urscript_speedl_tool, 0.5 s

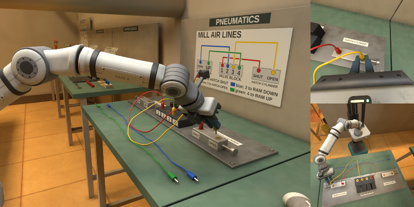R 187 262 682, 60 69 40, 67 -17 -72, 14. Camera 362, 0 27 96, 100 -1 0

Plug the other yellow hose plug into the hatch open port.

speedl(in_tool([0.007, 0.004, 0.034, 0.02, 0.00, 0.35]), a=5)
rq_move(255)
